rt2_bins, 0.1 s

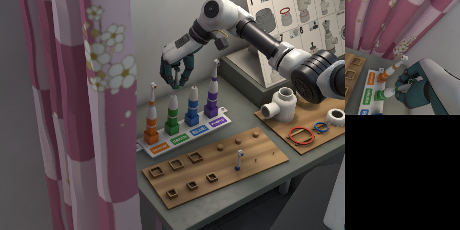R 597 -323 985, -1 1 -100, 71 71 0, 4, tips 15 35 124, 24 54 125, 7 53 125, -10 43 56, -22 41 51. Base. Camera -25 711 1930, 39 -64 -66, -84 -55 4

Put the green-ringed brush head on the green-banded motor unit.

0 129 128 128 128 128 129 255 128 128 128 128 128 128 128 128 128 128 128 128 128 128 128 128 128 128
